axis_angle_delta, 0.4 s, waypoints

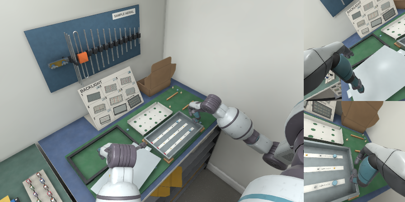R 555 -350 904, 0 0 -100, 85 -53 0, 10, tips 24 37 133, 26 79 136, 8 54 93. L 592 241 1011, 0 -1 -100, -100 0 0, 119, tips 21 14 152, 30 -130 154, 6 -130 154. Base. Camera 162 448 1783, 52 -54 -65, -71 -70 1

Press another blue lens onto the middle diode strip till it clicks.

right position: -3.0 -3.1 -0.1; rotation: 0.04 0.00 1.00 17.5; thumb: 0.0 0.0 0.0; index: 0.0 0.1 0.0; middle: 0.0 0.0 0.0
left position: 0.0 0.0 -0.1; rotation: 0.92 0.38 0.12 0.1; thumb: 0.0 0.0 0.0; index: 0.0 0.0 0.0; middle: 0.0 0.0 0.0
base: 0.0 0.0 0.0
